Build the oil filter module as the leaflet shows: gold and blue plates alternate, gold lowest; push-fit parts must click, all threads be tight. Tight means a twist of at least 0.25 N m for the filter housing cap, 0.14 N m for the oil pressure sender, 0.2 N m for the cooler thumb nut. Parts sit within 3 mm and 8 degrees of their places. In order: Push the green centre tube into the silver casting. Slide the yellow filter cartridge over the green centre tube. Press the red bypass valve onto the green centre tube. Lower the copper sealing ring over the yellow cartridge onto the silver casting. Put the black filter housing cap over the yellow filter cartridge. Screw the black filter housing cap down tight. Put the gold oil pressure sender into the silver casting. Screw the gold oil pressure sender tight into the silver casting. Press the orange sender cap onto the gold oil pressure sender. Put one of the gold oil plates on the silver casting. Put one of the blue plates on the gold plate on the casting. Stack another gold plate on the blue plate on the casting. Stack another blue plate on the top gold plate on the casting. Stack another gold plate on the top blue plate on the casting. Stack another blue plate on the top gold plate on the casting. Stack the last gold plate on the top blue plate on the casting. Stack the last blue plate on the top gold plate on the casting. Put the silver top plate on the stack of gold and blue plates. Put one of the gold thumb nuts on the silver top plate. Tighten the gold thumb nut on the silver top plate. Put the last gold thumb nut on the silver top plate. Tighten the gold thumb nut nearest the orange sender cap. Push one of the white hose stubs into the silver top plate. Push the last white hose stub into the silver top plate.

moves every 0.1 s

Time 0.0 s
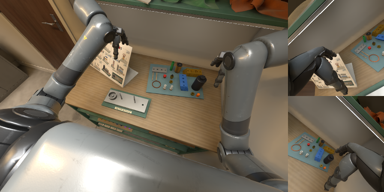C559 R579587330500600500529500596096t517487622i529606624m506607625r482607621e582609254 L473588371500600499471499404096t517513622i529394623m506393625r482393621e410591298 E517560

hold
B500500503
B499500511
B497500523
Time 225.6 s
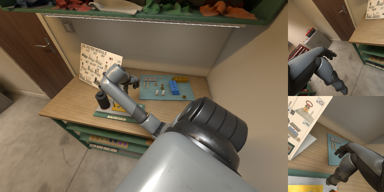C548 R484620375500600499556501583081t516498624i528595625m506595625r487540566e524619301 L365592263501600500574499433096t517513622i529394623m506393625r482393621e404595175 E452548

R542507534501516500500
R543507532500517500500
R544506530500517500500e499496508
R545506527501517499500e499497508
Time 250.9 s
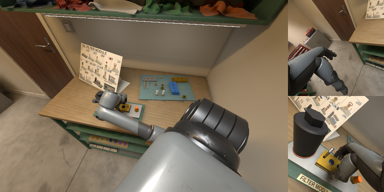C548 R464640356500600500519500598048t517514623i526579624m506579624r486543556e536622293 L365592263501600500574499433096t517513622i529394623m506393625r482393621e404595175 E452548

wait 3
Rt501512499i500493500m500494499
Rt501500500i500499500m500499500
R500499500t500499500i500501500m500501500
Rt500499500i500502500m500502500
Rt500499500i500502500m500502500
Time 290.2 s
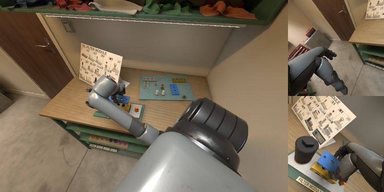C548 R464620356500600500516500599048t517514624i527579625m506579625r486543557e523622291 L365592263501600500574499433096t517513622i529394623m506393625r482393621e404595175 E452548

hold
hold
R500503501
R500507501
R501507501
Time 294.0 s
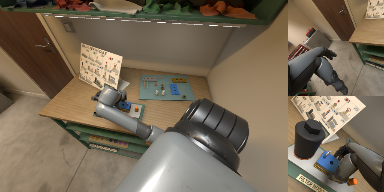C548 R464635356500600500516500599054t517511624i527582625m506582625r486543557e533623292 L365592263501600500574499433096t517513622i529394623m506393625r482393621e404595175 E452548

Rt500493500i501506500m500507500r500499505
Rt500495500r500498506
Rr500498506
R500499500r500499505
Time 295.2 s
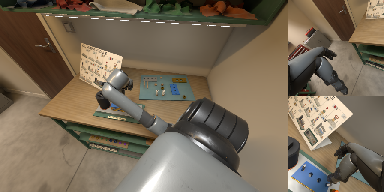C548 R476621369500600500513500599067t517505624i527588625m506588625r487540566e534620300 L365592263501600500574499433096t517513622i529394623m506393625r482393621e405595176 E452548

R538504538500499500500
R538505537501498500500
R538505537
R539505536501499500500e521494509
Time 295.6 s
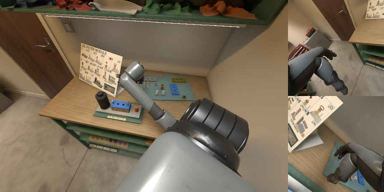C548 R492623385500600500511500599067t517505624i527588625m506588625r487540566e542619303 L365592263501600500574499433096t517513622i529394623m506393625r482393621e404595176 E452548

R540505535501498500500
R541505534
R542505533500499500500
R543506531500498499500
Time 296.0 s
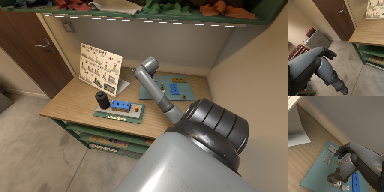C548 R510625400500600499509501600067t517505624i527588625m506588625r487540566e550616307 L365592263501600500574499433096t517513622i529394623m506393625r482393621e404595175 E452548

R544506530
R544505529501499500500
R545505528501499500500
R546505527501498500500
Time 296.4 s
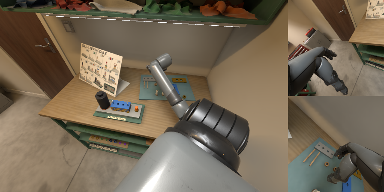C548 R530627413500600499506501600067t517505624i527588625m506588625r487540566e556612310 L365592263501600500574499433096t517513622i529394623m506393625r482393621e404595175 E452548

R547505525e518488508
R548505524501499500500
R548505523501499500500
R548506522500498500500
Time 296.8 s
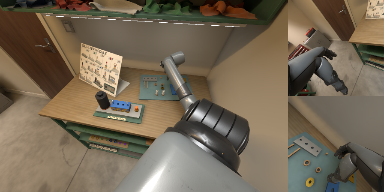C548 R550629424500600500504500600067t517505624i527588625m506588625r487540566e563606315 L365592263501600500574499433096t517513622i529394623m506393625r482393621e404595176 E452548

R548507521
R547508521501499500500
R542512518501499500500
R536516515501499499500
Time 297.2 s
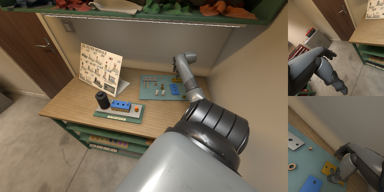C548 R570633433499600500502501600067t517505624i527588625m506588625r487540566e567599321 L365592263501600500574499433096t517513622i529394623m506393625r482393621e404595175 E452548

R524517510501499499500
R512515505
R505511502
R501505500
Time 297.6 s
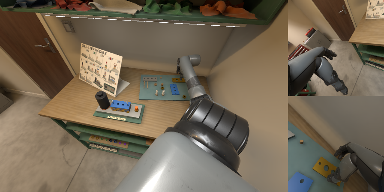C548 R578640436500600500501500600067t517505624i527588625m506588625r487540566e567597323 L365592263501600500574499433096t517513622i529394623m506393625r482393621e404595175 E452548

R500502500
hold
R500500500
hold
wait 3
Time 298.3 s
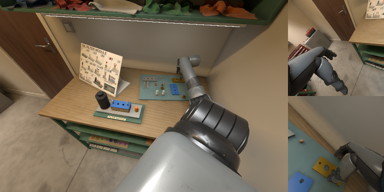C548 R578640435500600500501500600067t517505624i527588625m506588625r487540566e567597323 L365592263501600500574499433096t517513622i529394623m506393625r482393621e404595175 E452548

R500500499
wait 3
R501505498t500504500i500496500m500495500
R502510497
R502514497i500496500m500495500
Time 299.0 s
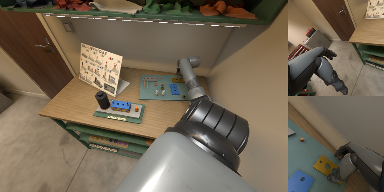C548 R578642435500600500501500600061t517508624i527585625m506585625r487540566e567598322 L365592263501600500574499433096t517513622i529394623m506393625r482393621e404595176 E452548

R502515497t500503500i500496500m500495500
R501512498t500503500i500495500m500495500
R500507499t500503500i500495500m500494500
Rt500504500i500495500m500494500
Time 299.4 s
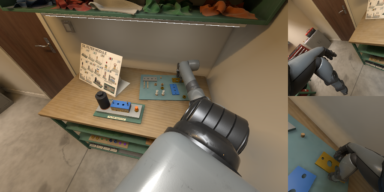C548 R579647434500600500501500600052t517511624i527580625m506579625r487540566e566599322 L365592263501600500574499433096t517513622i529394623m506393625r482393621e404595175 E452548

R500501500t500504500i500495500m500494500
Rt500504500i499495500m500499500
Rt500504500i499494500
Rt500504500i499494500
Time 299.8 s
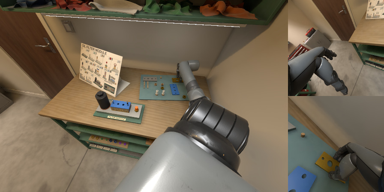C548 R579647434500600501501499600043t517515624i526573625m506576625r487540566e566599322 L365592263501600500574499433096t517513622i529394623m506393625r482393621e404595176 E452548

Rt500505500i499494500
Rt500505500i500498500
Rt500505500
Rt500505499
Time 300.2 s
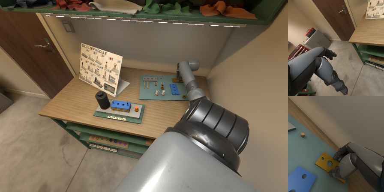C548 R579647434500600501501499600037t517521624i526572625m506576625r487540566e566599322 L365592263501600500574499433096t517513622i529394623m506393625r482393621e404595176 E452548

Rt500501499i500497499m500499499
Rt500505499i500494499m500497499
Rt500510499i499492499m500495499r500500497
Rt501513498i499491498m500494499
R500500499i499491498r500500497
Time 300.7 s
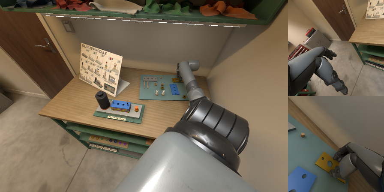C548 R579647434500600501501499600036t516521624i526571625m506575625r487540564e566599322 L365592263501600500574499433096t517513622i529394623m506393625r482393621e404595176 E452548

R500499499r500500497
R500498500r500500497
R500497500r500500497
R500495500
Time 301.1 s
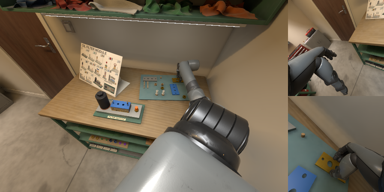C548 R579647434500600500501500600036t516521624i526571625m506574625r487540560e566599321 L365592263501600500574499433096t517513622i529394623m506393625r482393621e404595175 E452548

R500494500r500501497
R500493500500502500500
R500493499500504500500
R499492497500508500500r500501499
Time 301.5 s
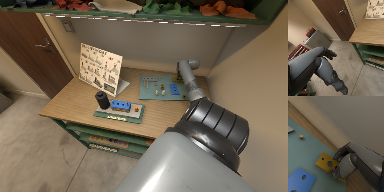C548 R579644433500600500505500600036t516521624i526571625m506574625r487541558e567599321 L365592263501600500574499433096t517513622i529394623m506393625r482393621e404595175 E452548

R497491494500513500500
R494492491499516500500
R493494488499517500500r500501499
R493496487500518500500
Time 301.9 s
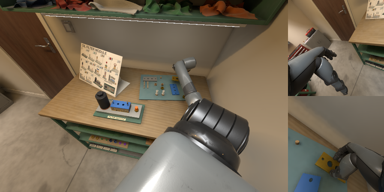C548 R576641429500600500529500596036t516521624i526571625m506574625r486542557e565603318 L365592263501600500574499433096t517513622i529394623m506393625r482393621e404595175 E452548

R494497487500518500500
R493498487500518500500
R492499487500518500500
R492499487499518500500
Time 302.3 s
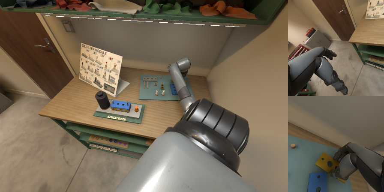C548 R573640424500600501554500584036t516521624i526571625m506574625r486543556e560608314 L365592263501600500574499433096t517513622i529394623m506393625r482393621e404595175 E452548

R492499487499518500500
R492500487500518500500
R492501487500518500500
R493501487499518500500
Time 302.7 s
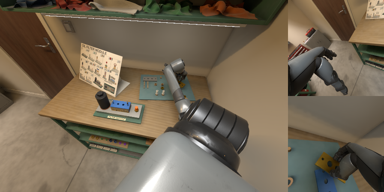C548 R570641418500600501575500566036t516521624i526571625m506574625r486543556e555611313 L365592263501600500574499433096t517513622i529394623m506393625r482393621e404595175 E452548

R493500487499518500500
R492501487499518500500
R492501487499518500500
R493502487499518500500
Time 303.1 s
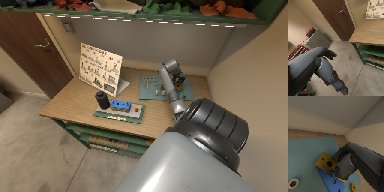C548 R567641412500600500590500543036t516521624i526571625m506574625r486543556e549613313 L365592263501600500574499433096t517513622i529394623m506393625r482393621e404595175 E452548

R493502487500518500500
R493504487499518499500
R493504488499518499500
R494506490500516500500e491499503
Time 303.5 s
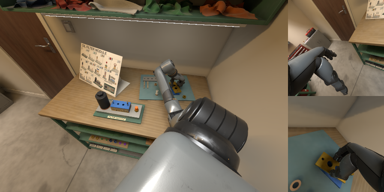C548 R564643407500600500598500518036t516521624i526571625m506574625r486543556e543613314 L365592263501600500574499433096t517513622i529394623m506393625r482393621e404595175 E452548

R496507492500514500500
R498506495499511500500
R499505498499508500500
R500503500500504500500
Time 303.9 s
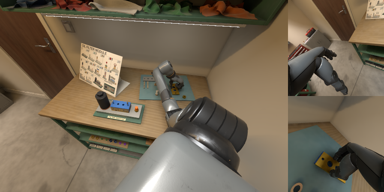C548 R563646405500600500600500503036t516521624i526571625m506574625r486543556e540613315 L365592263501600500574499433096t517513622i529394623m506393625r482393621e404595175 E452548

hold
hold
R500500500
R500499500500499500500t501507499i500497499m500499499r500499502
Rt501495500i501508500m500506500r500499505
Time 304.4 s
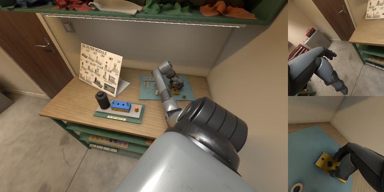C548 R563646405500600500600500503036t516521624i526571625m506575625r487542558e540613315 L365592263501600500574499433096t517513622i529394623m506393625r482393621e404595175 E452548

R500499500500501501500t501487500i501514500m500511500r500497507
R500499500500503501500t501485500i501515500m500511500r500498507
R500500500t500490500i501508500r500499505
R499504500
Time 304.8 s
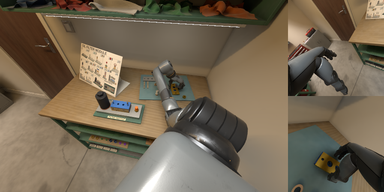C548 R563646406500600500600500501063t517507624i527586625m506586625r487540566e539612316 L365592263501600500574499433096t517513622i529394623m506393625r482393621e404595175 E452548

R498506500500499500500t500499500r500501502
R498507500
R500506499500499500500
hold
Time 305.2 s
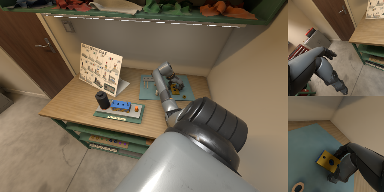C548 R562648405500600500600500502063t517507624i527586625m506587624r487541567e539613315 L365592263501600500574499433096t517513622i529394623m506393625r482393621e404595175 E452548

R500501500
hold
hold
R500499500t500502500i500499500m500497500
Rt500504500i500497500m500495500
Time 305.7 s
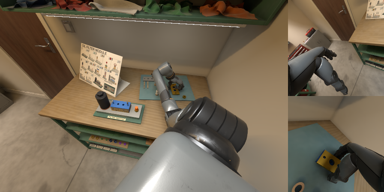C548 R562648405500600500600500502062t517507624i527586625m506585625r487541567e539613315 L365592263501600500574499433096t517513622i529394623m506393625r482393621e404595175 E452548

Rm500495500
Rt500504500i500496500m500499500
Rt500503500i500496500m500501500
Rt500504500i500500499m500501500
Ri500501500
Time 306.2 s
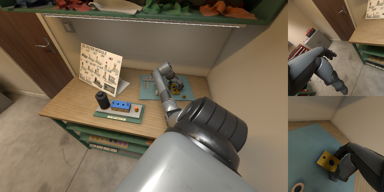C548 R562648405500600500600500502055t517513624i527583625m506584625r487541567e539613315 L365592263501600500574499433096t517513622i529394623m506393625r482393621e404595175 E452548

Rt500504500i500501500
Rt500504500
Rt500504500
Ri500498500m500497500r500500499
Rt501512498i500493500m500492499r500500497
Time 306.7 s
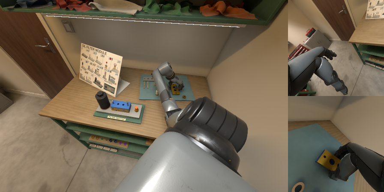C548 R562648405500600500600500502052t517516624i527584625m506584625r487541566e539613315 L365592263501600500574499433096t517513622i529394623m506393625r482393621e404595175 E452548

Rt501520496i499489499m500488498
Rt501522496i499488499m500488498r500500497
Rt501523495i499487498m500486497r500500497
Rr500500497
Rt502523495r500500497
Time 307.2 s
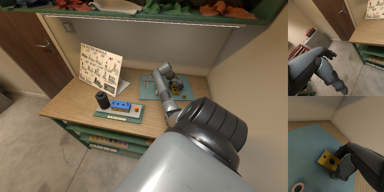C548 R562648405500600500600500502048t516517624i527582625m506582624r487541562e539613315 L365592263501600500574499433096t517513622i529394623m506393625r482393621e404595175 E452548

Ri499488499r500500497
hold
Rt503523495r500501497
hold
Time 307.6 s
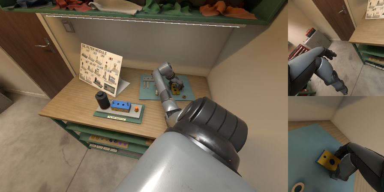C548 R562648405500600500600500502048t516517624i527582625m506582624r487541558e539613315 L365592263501600500574499433096t517513622i529394623m506393625r482393621e404595175 E452548

R500499500
R499493500500499500500r500501499
R497486498500497500500
R489477493500493500500
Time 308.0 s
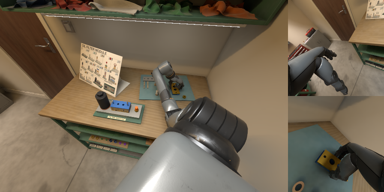C548 R562646405500600500600500504048t517517624i527582625m506582624r486542557e539613315 L365592263501600500574499433096t517513622i529394623m506393625r482393621e404595175 E452548

R478471488500488500500
R466472482500485500500
R458477478500483500500
R454482476500483500500e496510480
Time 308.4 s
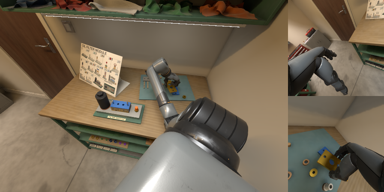C548 R548634398500600500597500525048t517517624i527582625m506582624r486543557e538617308 L365592263501600500574499433096t517513622i529394623m506393625r482393621e404595175 E452548

R453485476500483500500e491509480
R453487475499483500500e488508481
R453488475499482500500
R453488476499482500500
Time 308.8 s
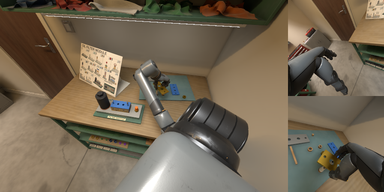C548 R528628388500600500587500549048t517517624i527582625m506582624r486543557e534620300 L365592263501600500574499433096t517513622i529394623m506393625r482393621e404595175 E452548

R452488476500483500500
R452487476500483500500
R453487475499483501500
R453487475499483501500e491501494
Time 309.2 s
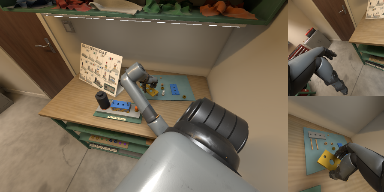C548 R507623377500600500571500570048t517517624i527582625m506582624r486543557e529622294 L365592263501600500574499433096t517513622i529394623m506393625r482393621e404595175 E452548

R453487476500482500500
R453487476500482500500
R452488476499483500500
R452488476499483501500
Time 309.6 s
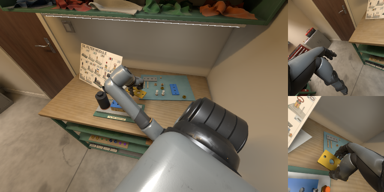C548 R486618367501600500551499586048t517517624i527582625m506582624r486543557e524622293 L365592263501600500574499433096t517513622i529394623m506393625r482393621e404595175 E452548

R453490476500483501500
R456496477500484500500
R462503480500485500500
R475510487500489501500
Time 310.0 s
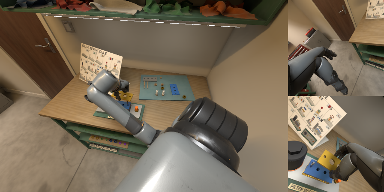C548 R467616357501600501528499596048t517517624i527582625m506582624r486543557e519621291 L365592263501600500574499433096t517513622i529394623m506393625r482393621e405595176 E452548

R488514494499493501500
R496511498499496501500
R499505500
R500501500500499500500
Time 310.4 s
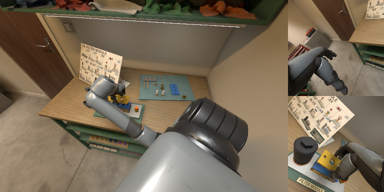C548 R464620355500600500521500598048t517517624i527582625m506582624r486543557e520622289 L365592263501600500574499433096t517513622i529394623m506393625r482393621e404595175 E452548

hold
hold
R501504500500499500500
R501508500500498500500
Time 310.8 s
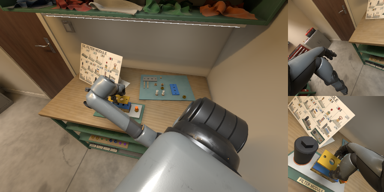C548 R464621355500600500520500598048t517517624i527582625m506582624r486543557e521622289 L365592263501600500574499433096t517513622i529394623m506393625r482393621e405595175 E452548

R501507500
R501503500
R500501501
R500501501
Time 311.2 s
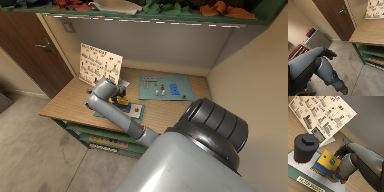C548 R464623355500600500519500598048t517517624i527582625m506582624r486543557e522622288 L365592263501600500574499433096t517513622i529394623m506393625r482393621e404595175 E452548

R501501500
hold
R500500499
R499500498
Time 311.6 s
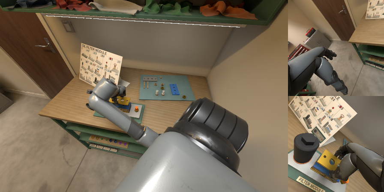C548 R464624355500600500519500598048t517517624i527582625m506582624r486543557e522622287 L365592263501600500574499433096t517513622i529394623m506393625r482393621e404595175 E452548

R499500499
R499500501
R500500501
R501501501
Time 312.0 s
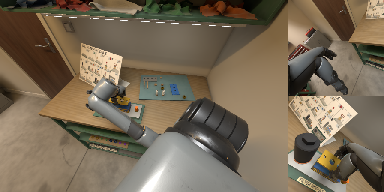C548 R464624355500600500519500598048t517517624i527582625m506582624r486543557e522622288 L365592263501600500574499433096t517513622i529394623m506393625r482393621e404595175 E452548

R501501500
R501501499
hold
hold
